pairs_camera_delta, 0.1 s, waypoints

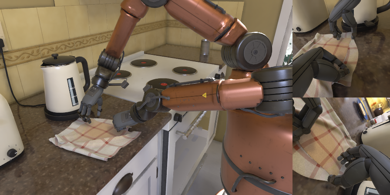R -196 72 799, -8 85 52, -53 41 -74, 40, tips 12 13 104, 18 65 105, 3 65 105, -11 66 102. L -87 101 779, -9 48 87, 98 -12 17, 0, tips 15 -36 103, 14 -45 104, 5 -37 57, -8 -35 50. Camera 1353, 0 -90 -43

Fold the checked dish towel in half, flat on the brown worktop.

R: position x=+5 y=+0 z=+0 rotation rx=+0.5 ry=+0.1 rz=-0.2 grip=-1 thumb thumb_x=+0 thumb_y=+0 thumb_z=+0 index index_x=+0 index_y=+0 index_z=+0 middle middle_x=+0 middle_y=+0 middle_z=+0 ring ring_x=+0 ring_y=+0 ring_z=+0 | L: position x=+1 y=+5 z=+2 rotation rx=-0.3 ry=+0.1 rz=-0.3 thumb thumb_x=-1 thumb_y=-5 thumb_z=-2 index index_x=+1 index_y=+4 index_z=-1 middle middle_x=+0 middle_y=+0 middle_z=-1 ring ring_x=+0 ring_y=+0 ring_z=-2
